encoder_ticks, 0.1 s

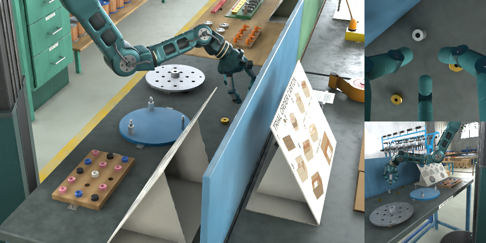R joints -23 23 80 -32 -53 -152, 609 136 103, 30 -14 -94, -95 -1 -30, 36, tips 0 -26 153, 23 13 152, -23 13 152. Torso joints 794. Base. Camera 270 -1448 940, 8 86 -50, 100 -8 1
1786,2304,2960,1688,1446,318,36,0,-26,153,23,13,152,-23,13,152,794,0,0,2048

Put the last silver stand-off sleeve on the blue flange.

1816,2358,2802,1660,1559,362,36,0,-25,152,22,13,153,-23,13,152,794,0,0,2048
